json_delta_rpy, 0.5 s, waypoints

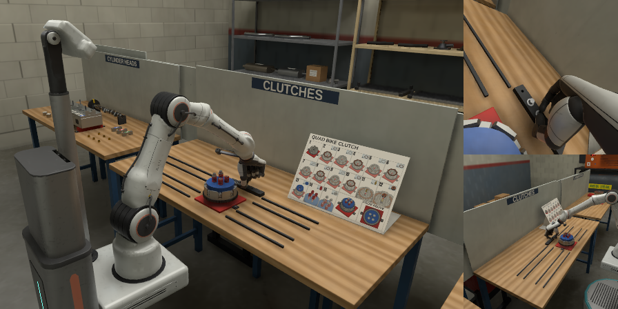R 689 149 16, 2 1 -100, 88 48 3, 0, tips 25 51 154, 26 80 156, 9 62 97, -14 57 87, -30 57 78. Base. Camera -380 -932 755, 62 69 -36, 75 -66 2

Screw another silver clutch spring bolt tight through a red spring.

{"arm": {"position": {"x": -2.1, "y": 0.0, "z": 9.9}, "rotation": {"roll": 0.0, "pitch": 0.1, "yaw": 0.0}, "thumb": {"thumb_x": 0.7, "thumb_y": 6.6, "thumb_z": -2.6}, "index": {"index_x": 1.0, "index_y": -6.4, "index_z": -3.3}, "middle": {"middle_x": 0.0, "middle_y": 0.2, "middle_z": -5.8}, "ring": {"ring_x": 0.1, "ring_y": 1.6, "ring_z": -5.8}, "little": {"little_x": -0.5, "little_y": 1.6, "little_z": -4.5}}, "base": {"forward": 0.0, "left": -0.2, "turn_left": 0.0}}
